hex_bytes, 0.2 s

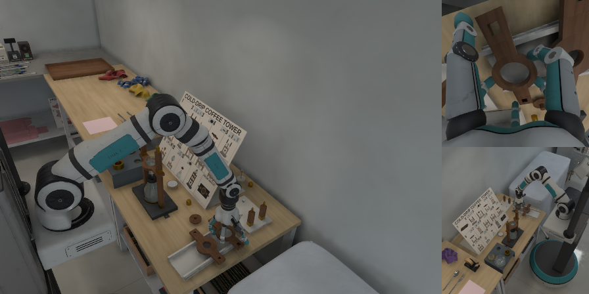R 79 971 858, 0 100 0, -86 0 52, 147, tips 0 -102 142, 44 -15 147, 27 37 147, -57 78 144, -47 -16 147. Base. Camera 1012, 3 54 84, 100 -6 0

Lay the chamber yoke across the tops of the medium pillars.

7EC82C6698008008002AE800800800800800800800800800800800800800800800800800800
